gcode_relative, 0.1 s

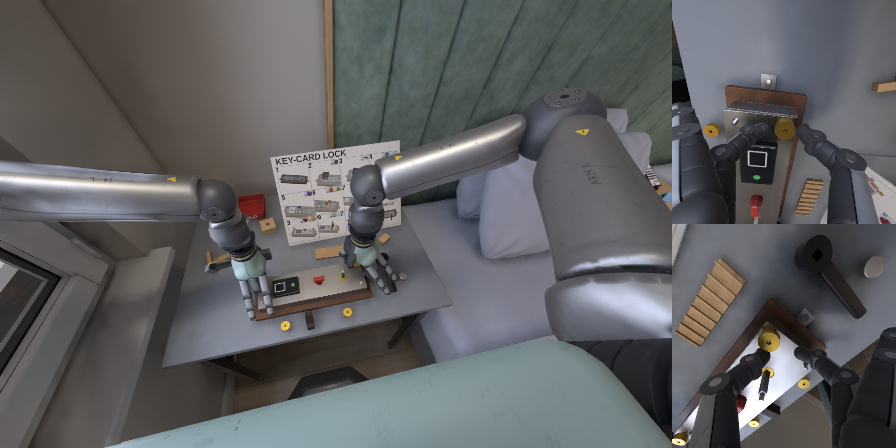R 428 -143 71, 0 0 -100, -70 -71 0, 27, tips 0 -25 145, 23 102 129, 0 19 146, -23 101 130. L 448 135 70, 0 0 -100, 100 5 0, 27, tips 0 23 145, 23 -99 132, 0 -22 147, -23 -103 129. Base. Camera 129 -17 657, 63 -13 -77, -20 -98 0

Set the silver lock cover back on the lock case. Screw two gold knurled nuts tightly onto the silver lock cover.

T1 G91 G1 X6.8 Y1.4 Z-0.3 A0.0 B0.1 C6.0 S27.5
T1 M100 (middle) 0.0 1.2 0.2
T2 G91 G1 X0.4 Y0.7 Z-0.4 A0.0 B0.0 C0.0 S27.5
